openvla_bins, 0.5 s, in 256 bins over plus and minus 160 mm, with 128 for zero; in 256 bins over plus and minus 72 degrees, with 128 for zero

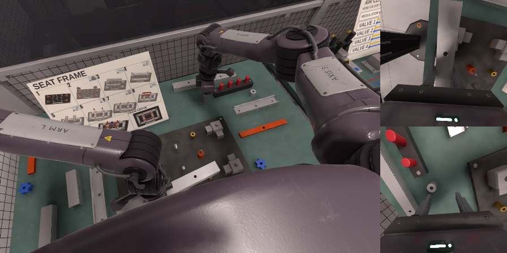R 67 -139 830, -1 50 87, 6 87 -49, 59. L -94 211 568, -1 50 87, -44 -78 45, 36. Base. Head -20 60. Camera 706, 0 -50 -87

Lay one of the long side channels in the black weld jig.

128 128 128 128 128 128 138 164 114 162 129 133 136 0 128 128 128 128 128
